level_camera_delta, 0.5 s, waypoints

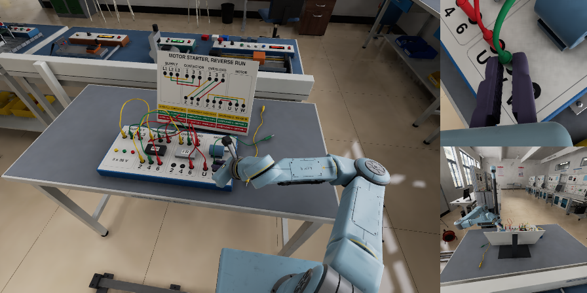R -8 598 423, -65 55 52, 62 -1 79, 11. Base. Head 8 50. Camera 1479, 0 76 64, 100 0 0

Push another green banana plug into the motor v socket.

R500520500500500500489 B500500500
